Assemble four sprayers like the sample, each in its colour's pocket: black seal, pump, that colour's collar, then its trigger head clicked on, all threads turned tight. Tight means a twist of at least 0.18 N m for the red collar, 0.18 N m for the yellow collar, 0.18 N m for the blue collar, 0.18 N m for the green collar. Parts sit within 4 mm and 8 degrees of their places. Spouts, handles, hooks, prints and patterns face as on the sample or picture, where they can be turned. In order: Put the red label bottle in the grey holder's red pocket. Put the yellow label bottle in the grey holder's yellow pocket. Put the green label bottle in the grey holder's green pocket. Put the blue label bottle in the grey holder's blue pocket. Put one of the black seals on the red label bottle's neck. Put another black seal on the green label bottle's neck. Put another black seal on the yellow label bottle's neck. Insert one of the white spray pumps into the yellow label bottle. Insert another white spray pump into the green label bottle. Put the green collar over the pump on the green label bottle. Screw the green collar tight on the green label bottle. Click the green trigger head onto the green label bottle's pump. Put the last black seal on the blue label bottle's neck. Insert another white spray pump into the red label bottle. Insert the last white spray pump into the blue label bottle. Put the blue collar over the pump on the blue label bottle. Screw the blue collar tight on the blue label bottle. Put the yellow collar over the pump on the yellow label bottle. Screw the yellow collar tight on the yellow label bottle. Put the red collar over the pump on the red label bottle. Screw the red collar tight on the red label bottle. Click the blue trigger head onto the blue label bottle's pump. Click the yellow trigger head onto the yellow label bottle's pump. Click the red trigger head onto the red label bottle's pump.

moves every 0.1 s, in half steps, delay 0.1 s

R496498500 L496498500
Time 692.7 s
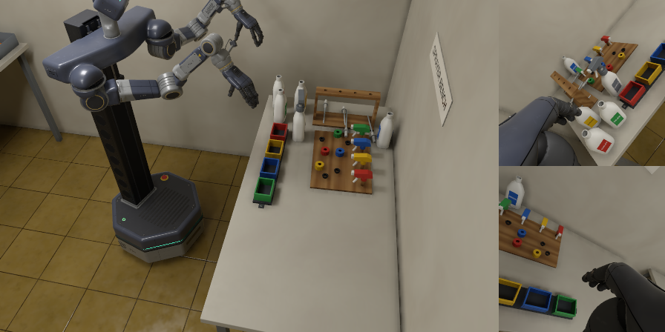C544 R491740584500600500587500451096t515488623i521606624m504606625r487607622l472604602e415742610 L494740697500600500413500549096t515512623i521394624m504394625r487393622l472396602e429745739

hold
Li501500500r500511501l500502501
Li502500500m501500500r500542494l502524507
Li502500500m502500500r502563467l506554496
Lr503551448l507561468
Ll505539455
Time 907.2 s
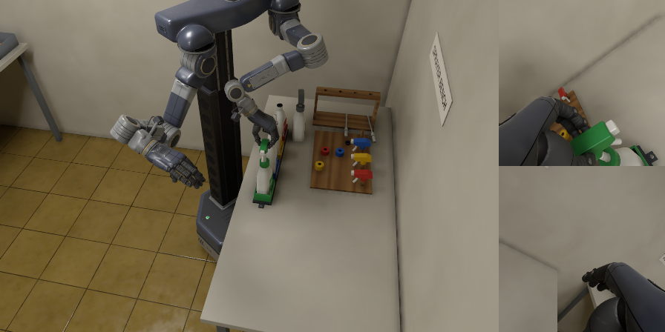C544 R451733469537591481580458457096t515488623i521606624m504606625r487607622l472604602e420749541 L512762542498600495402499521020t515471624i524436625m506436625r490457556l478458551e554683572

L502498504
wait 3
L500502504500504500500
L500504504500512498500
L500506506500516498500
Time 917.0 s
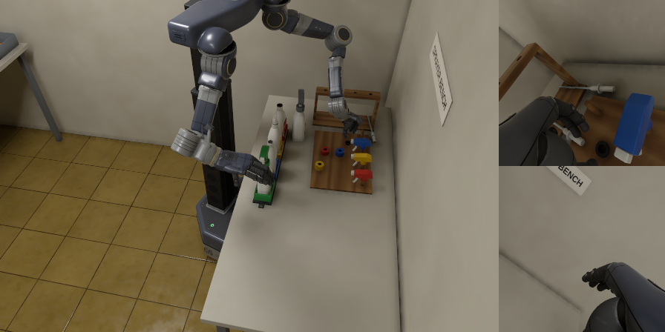C544 R502733468541591493590458485096t515488623i521606624m504606625r487607622l472604602e449749527 L611816617500600500429500429036t515479624i523428625m506428625r490460566l478461560e592721663

hold
hold
hold
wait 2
L498500500
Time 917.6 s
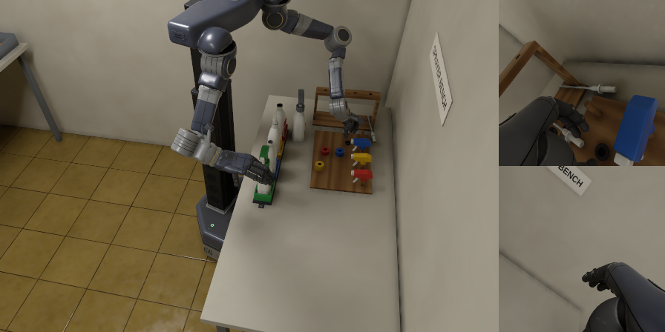C544 R501733468541591493590458485096t515488623i521606624m504606625r487607622l472604602e449749527 L612816618500600500430500429036t515479624i523428625m506428625r490460566l478461560e592722662

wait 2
L500498502
hold
L500508502
L498526502
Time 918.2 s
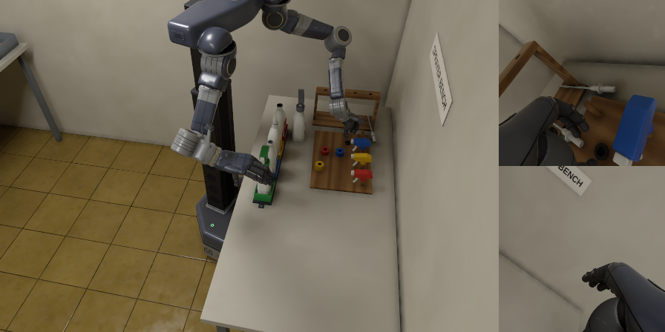C544 R501733468541591493590458485096t515488623i521606624m504606625r487607622l472604602e449749527 L612816617500600500430500429036t515479624i523428625m506428625r490460566l478461560e592722662

L498538502
L498542502e489522481
L498540502e489518481
L500532502
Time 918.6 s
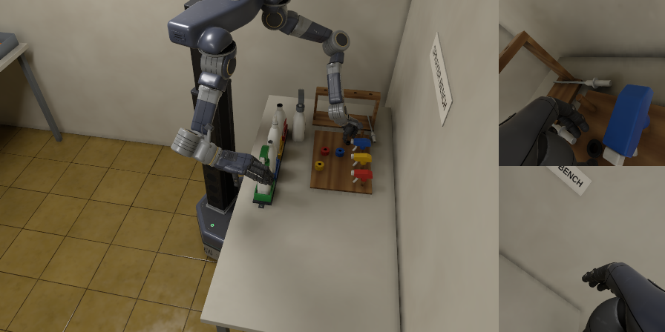C544 R501733468541591493590458485096t515488623i521606624m504606625r487607622l472604602e449749527 L611824617500600500430500429036t515479624i523428625m506428625r490460566l478461560e590726660

L500520502
hold
hold
hold
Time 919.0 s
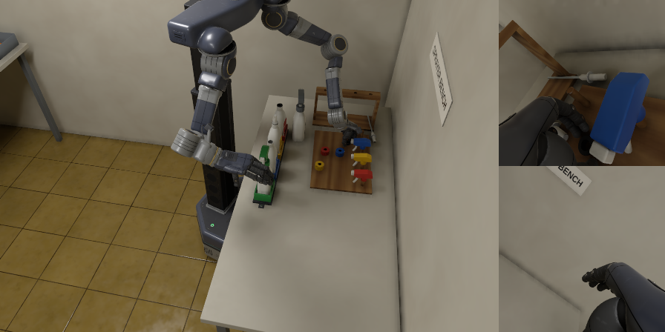C544 R501733468541591493590458485096t515488623i521606624m504606625r487607622l472604602e449749527 L611829617500600500430500429036t515479624i523428625m506428625r490460566l478461560e588729658

Lt500492500i500508500m500508500
Lt500498500i501500500m500501500
Lt500493499i500503500m500503500r500500499l501500499
Lt500496500i500505500m500505500r500499500l501500500
Lt500497500i500505500m500504500
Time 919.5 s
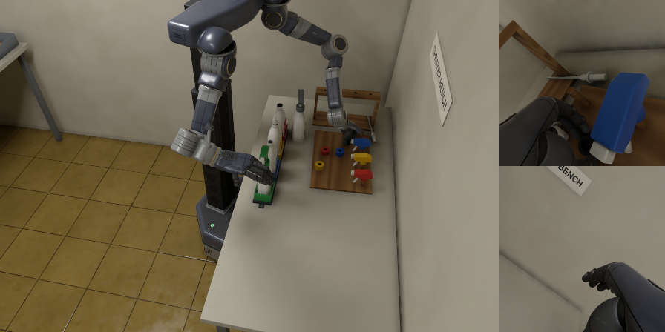C544 R501733468541591493590458485096t515488623i521606624m504606625r487607622l472604602e449749527 L611829617500600500430500429027t515474624i524431625m506432625r490460566l479461559e588729658

Lt500498500i500505500m500505500
Lt500499500i500501500m500501500
Lt500493498i499503499m500503499r500500498l500500499
Lt501487496i499505498m500505497r500500497l500500497
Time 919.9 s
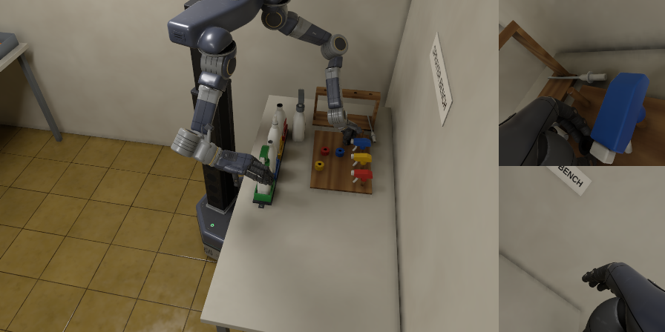C544 R501733468541591493590458485096t515488623i521606624m504606625r487607622l472604602e449749527 L611829617500600500430500429022t515473624i524435626m506436625r490459566l479461560e588729658

Lt501485496i499506498m500506497
Li499508498m500506498r500500497l501500497
Lr500500497l501499497
hold
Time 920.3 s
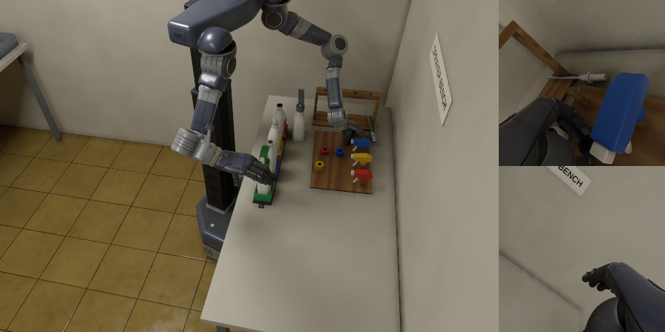C544 R501733468541591493590458485096t515488623i521606624m504606625r487607622l472604602e449749527 L611829617500600500430500429018t515470624i524435625m506437625r490460562l479461556e588729658

Lm500506498r500500497l500500498
Ll500500498
L500494502
L498486502r500499497l500499498
L496478502500502498500
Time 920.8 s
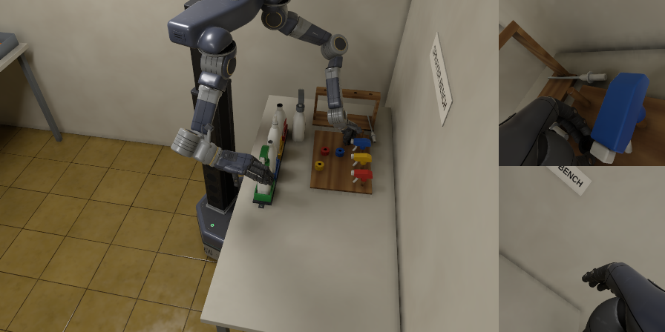C544 R501733468541591493590458485096t515488623i521606624m504606625r487607622l472604602e449749527 L611828617500600500430500429018t515470624i524436625m506437625r490460559l479460553e589728658

L494472502500508498500
L488468499500514500500
L480464497500516500500r499499499l500499499e506488524
L472460494500520500500e504492526
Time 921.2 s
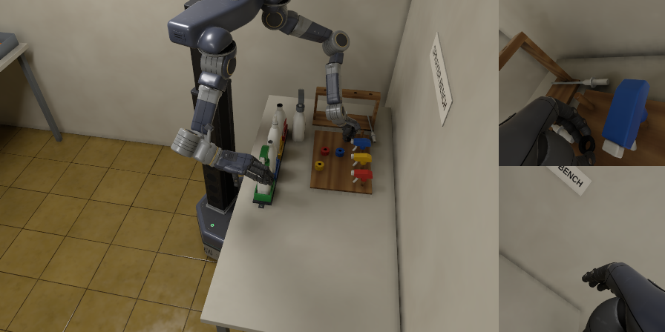C544 R501733468541591493590458485096t515488623i521606624m504606625r487607622l472604602e449749527 L610822617500600500426500433018t515470624i524436625m506437625r490459557l479460552e590725661

L466456492500522500500
L459454489500526500500
L451450489500528500500
L443448486500532500500e512470499
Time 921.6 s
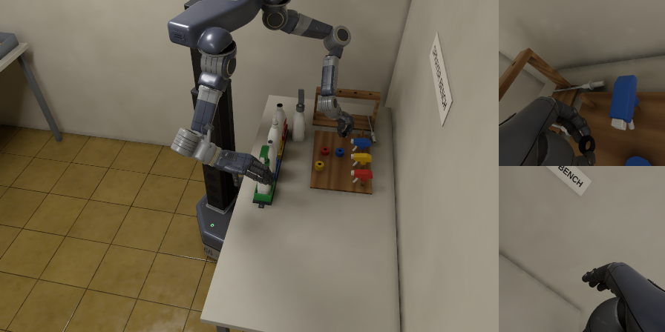C544 R501733468541591493590458485096t515488623i521606624m504606625r487607622l472604602e449749527 L604814615500600500417500444018t515470624i524436625m506437625r490458556l478459551e592722665

L437446484500534500500e513468491
L431444483500534500500e511472487
L429444483500534502500e509476483
L429446479500536500500e510478475
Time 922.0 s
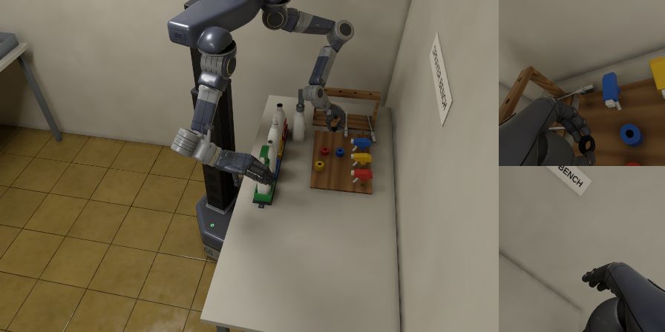C544 R501733468541591493590458485096t515488623i521606624m504606625r487607622l472604602e450749527 L589801611501600500405501470018t515470624i524436625m506437625r490458556l478459551e594716664

L427450477500536500500e505484462
L424456475500536500500e501490454
L420460468500536500500e496498444
L418466464500534502500e490504435
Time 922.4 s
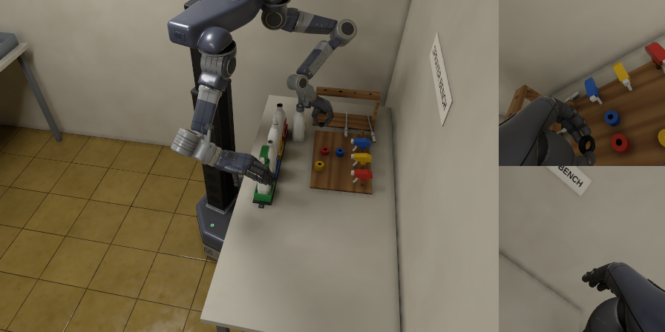C544 R501733468541591493590458485096t515488623i521606624m504606625r487607622l472604602e449749527 L575791606501600500400501493018t515470624i524436625m506437625r490458556l478459551e596712656

L419474460500534502500e487496421
L417478456500536500500e480496412
L417482454500536500500e470502414
L415486452500536500500e465508419
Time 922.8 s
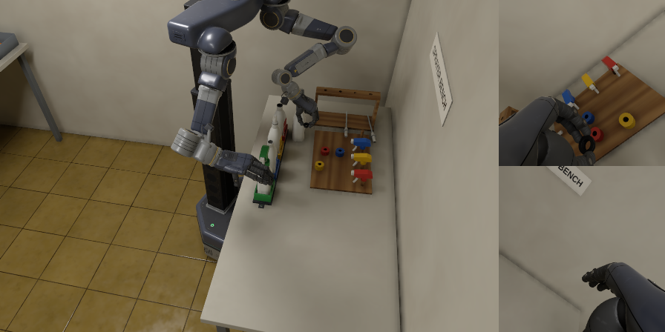C544 R501733468541591493590458485096t515488623i521606624m504606625r487607622l472604602e449749527 L555783596501600500403501524018t515470624i524436625m506437625r490458556l478459551e593712639

L415486452500536500500e459508423
L415486452500534502500e457504429
L415486454500534502500e455500433
L423488459498532500500e456498441
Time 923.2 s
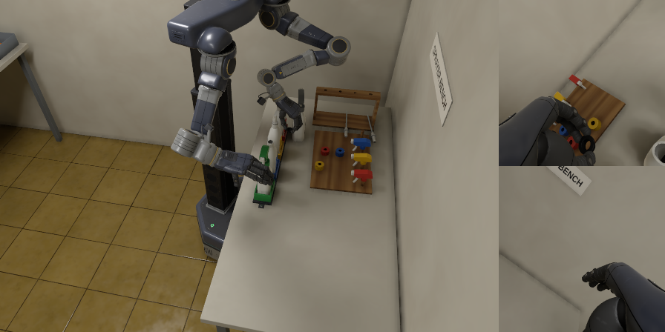C544 R501733468541591493590458485096t515488623i521606624m504606625r487607622l472604602e450749527 L536780584501600501413500549018t515470624i524436625m506437625r490458556l478459551e584713621

L432490463498526500500e461498451
L446494468500522502500e468498466
L459500477500518502500e476498476
L475502488498510500500e483498483
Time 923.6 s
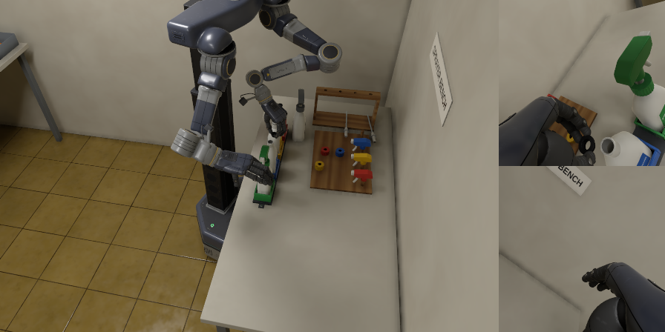C544 R501733468541591493590458485096t515488623i521606624m504606625r487607622l472604602e450749527 L521778575501600501425500567018t515470624i524436625m506437625r490458556l478459551e575713610

L488500497498504500500
hold
hold
hold
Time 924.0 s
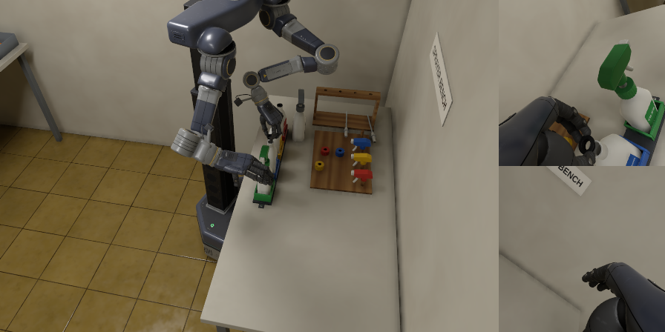C544 R501733468541591493590458485096t515488623i521606624m504606625r487607622l472604602e450749527 L518778573500600500429500570018t515470624i524436625m506437625r490458556l478459551e573713607

hold
L500500504
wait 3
L502512504
L502524504498500498500
L502520504
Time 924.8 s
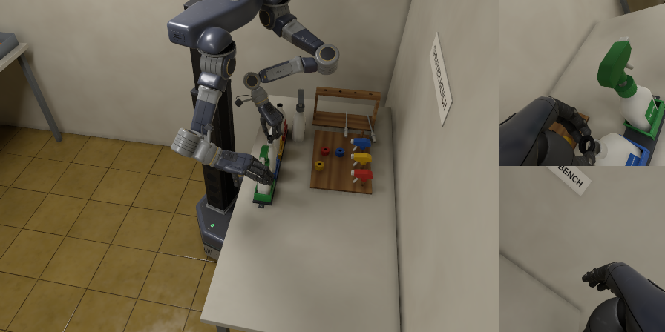C544 R501733468541591493590458485096t515488623i521606624m504606625r487607622l472604602e450749527 L518779573500600500429500570018t515470624i524436625m506437625r490458556l478459551e573713608

L500512504
L500506502
L500504502
L500504504
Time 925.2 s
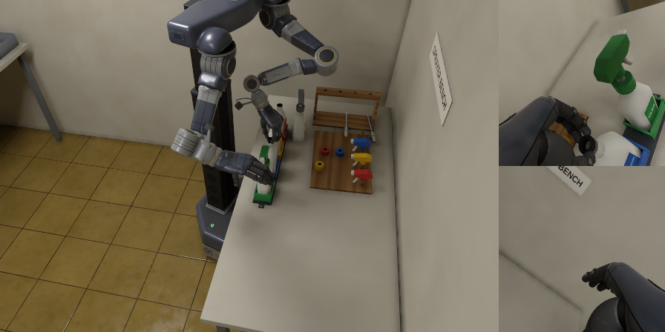C544 R501733468541591493590458485096t515488623i521606624m504606625r487607622l472604602e450749527 L518783573501600499429501570018t515470624i524436625m506437625r490458556l478459551e572715608

L498504504
L498504502
hold
L500502504500506500500
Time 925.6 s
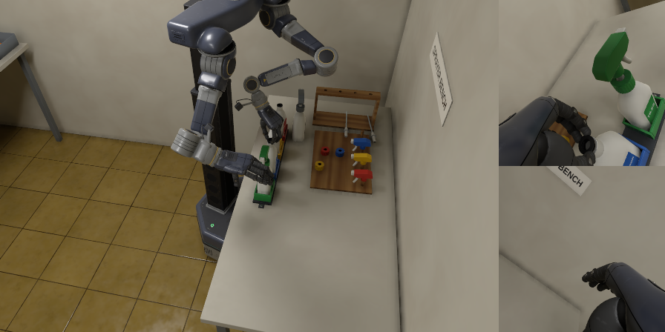C544 R501733468541591493590458485096t515488623i521606624m504606625r487607622l472604602e450749527 L518784573501600499429501570018t515470624i524436625m506437625r490458556l478459551e572716608

L500502504500512500500
L500502502500520500500e512480503
L500502502500526500500
L500500504500528500500
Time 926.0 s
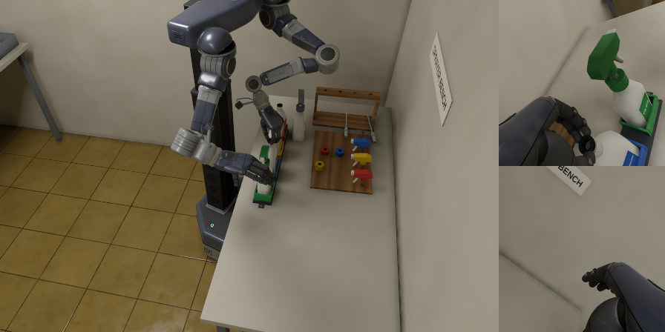C544 R501733468541591493590458485096t515488623i521606624m504606625r487607622l472604602e450749527 L518784573501600499437501578018t515470624i524436625m506437625r490458556l478459551e574713609

L500500504500530500500
L500502504500532500500e521472511
L500502502500532500500
L500504502500528500500
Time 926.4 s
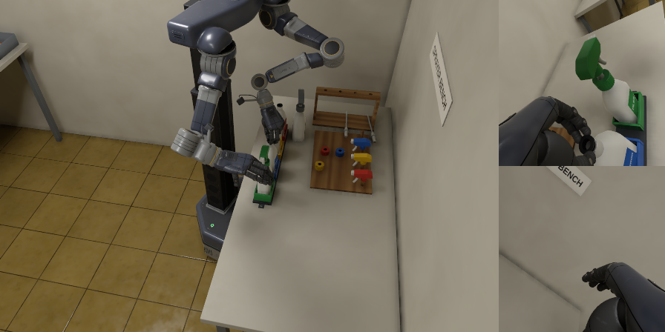C544 R501733468541591493590458485096t515488623i521606624m504606625r487607622l472604602e450749527 L518785574501600499457501590018t516470624i524436625m506438625r490458556l478459551e578708611

L500504504500522502500e513478509
L500502504500512502500
L500500502500504500500
hold
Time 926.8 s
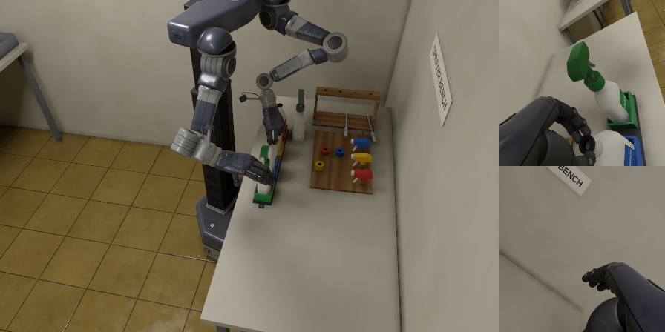C544 R501733468541591493590458485096t515488623i521606624m504606625r487607622l472604602e449749527 L518785574500600499470501595018t516470624i524436625m506438625r490458556l478459551e581703613

hold
L500504502
L500506502498500500500
L500508504
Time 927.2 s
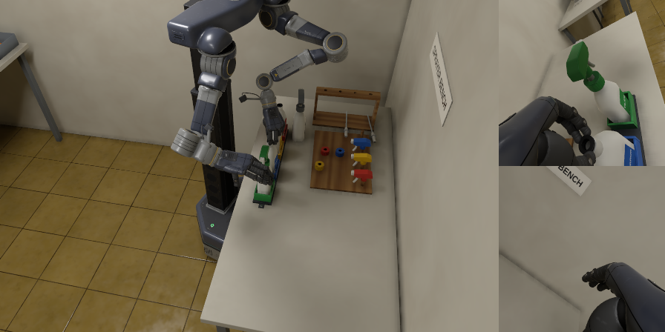C544 R501733468541591493590458485096t515488623i521606624m504606625r487607622l472604602e449749527 L518785573501600499470501595018t516470624i524436625m506438625r490458556l478459551e581703613

L500510504
hold
hold
Lt501490497i499506498m500503499r500499500
